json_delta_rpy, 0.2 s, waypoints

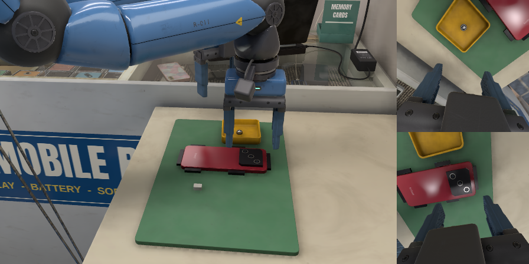R 544 -25 76, 1 0 -100, 97 -24 1, 70. L 516 165 97, 0 0 -100, -94 -34 0, 70. Base. Camera 383 -601 438, 10 86 -50, 99 -12 -2

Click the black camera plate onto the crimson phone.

{"right": {"position": {"x": -5.2, "y": -20.8, "z": 24.7}, "rotation": {"roll": -0.1, "pitch": 0.2, "yaw": 0.1}}, "left": {"position": {"x": -0.1, "y": -0.2, "z": 0.1}}}
